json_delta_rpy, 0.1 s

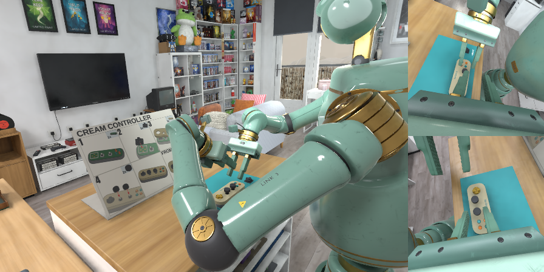R 394 17 944, 12 61 -78, 98 -18 0, 32. L 392 88 1011, -27 -71 -66, -96 23 14, 33. Base. Camera 111 721 1317, 47 -83 -29, -88 -48 -4

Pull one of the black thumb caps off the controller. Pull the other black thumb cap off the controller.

{"left": {"position": {"x": 4.7, "y": -1.1, "z": -18.2}, "rotation": {"roll": 2.1, "pitch": -2.4, "yaw": 0.2}}}
